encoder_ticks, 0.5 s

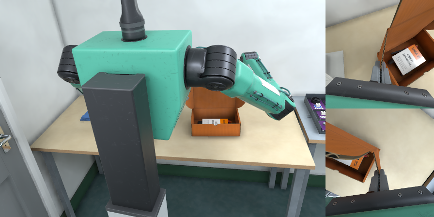R joints 41 34 -34 80 48 -92 -25, 687 -324 214, 15 8 -99, 72 -69 6, 2. L joints 44 19 -67 95 23 -70 38, 631 -9 192, 53 -23 -81, -48 -88 -7, 2. Torso joints 825. Base. Camera -703 -342 925, 82 29 -50, 29 -95 -9
2520,2430,1659,2958,2589,1003,1767,2,2551,2269,1283,3132,2314,1254,2479,2,825,0,0,2048

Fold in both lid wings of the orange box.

2374,2405,1741,3124,2446,1044,2227,0,2466,2098,1266,3055,1939,1062,2898,0,825,0,0,2048
